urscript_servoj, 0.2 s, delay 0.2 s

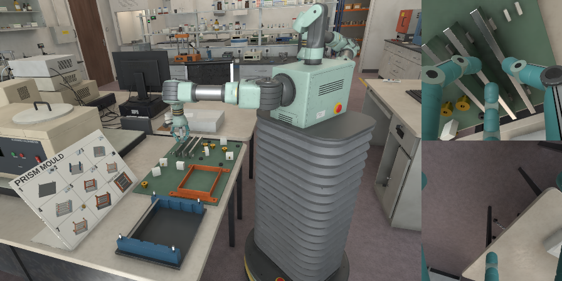R joints 107 66 -64 135 -114 147 154, 285 -300 372, 0 0 -100, 72 70 0, 142, tips 0 -82 147, 71 41 147, -71 41 147. L joints 93 45 -115 78 -106 81 49, 557 345 87, -1 0 -100, 77 64 0, 28, tips 0 22 147, 19 -11 146, -19 -11 147. Torso joints 351. Base. Camera -598 861 692, 76 -47 -44, -55 -84 -6
servoj([1.8631, 1.1518, -1.1216, 2.3502, -1.9885, 2.5728, 2.6816]) # right
rq_move(0) # right
set_thumb([0.000, -0.082, 0.147]) # right
set_index([0.071, 0.041, 0.147]) # right
set_middle([-0.071, 0.041, 0.147]) # right
servoj([1.6212, 0.7864, -2.0061, 1.3697, -1.8492, 1.4069, 0.8473]) # left
rq_move(205) # left
set_thumb([0.000, 0.022, 0.147]) # left
set_index([0.019, -0.011, 0.146]) # left
set_middle([-0.019, -0.011, 0.147]) # left
set_torso([0.351])
set_base([0.000, 0.000, 0.0000])

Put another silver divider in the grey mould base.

servoj([1.8632, 1.1522, -1.1193, 2.3518, -1.9862, 2.5728, 2.6836]) # right
servoj([1.5826, 0.6645, -1.9823, 1.2131, -1.8175, 1.4145, 0.8099]) # left
rq_move(204) # left
set_index([0.019, -0.011, 0.147]) # left
set_middle([-0.020, -0.011, 0.147]) # left
set_base([0.000, 0.000, 0.0003])
